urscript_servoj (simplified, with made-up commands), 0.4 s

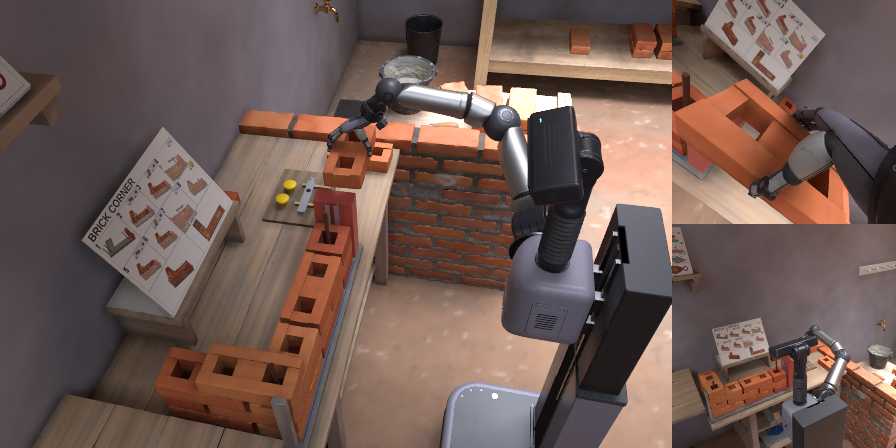R joints 146 58 41 72 -57 -62 6, 565 -344 329, -1 21 -98, 100 1 0, 81, tips 12 -11 102, 17 99 98, 3 98 99, -10 99 96. Torso joints 679. Base. Camera 240 852 1344, 21 -66 -72, -97 -24 -7
servoj([2.5567, 1.0072, 0.7095, 1.2561, -0.9900, -1.0902, 0.1034])
rq_move(0)
set_thumb([0.012, -0.011, 0.102])
set_index([0.017, 0.099, 0.098])
set_middle([0.003, 0.098, 0.099])
set_ring([-0.010, 0.099, 0.096])
set_torso([0.679])
set_base([0.000, 0.000, 0.0000])

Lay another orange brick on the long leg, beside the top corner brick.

servoj([2.6137, 0.8281, 0.6961, 1.4788, -1.0196, -0.9723, 0.4486])
set_thumb([0.013, 0.016, 0.105])
set_index([0.017, 0.083, 0.103])
set_middle([0.004, 0.089, 0.100])
set_ring([-0.010, 0.097, 0.097])
set_base([0.000, 0.000, -0.0002])
